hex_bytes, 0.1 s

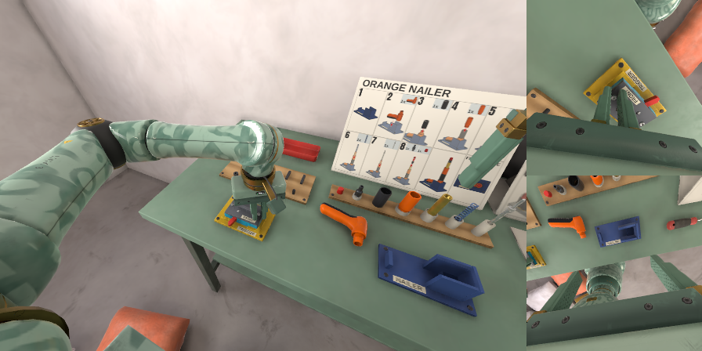R 321 170 154, 0 100 -1, 92 -1 -40, 110. L -10 402 285, 0 100 0, -98 0 -18, 12. Base. Head 24 43. Camera 450, 0 69 73, 100 0 0

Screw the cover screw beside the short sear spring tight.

8008008008008008000008007F77FE7EA7FC561E4F800800800800800
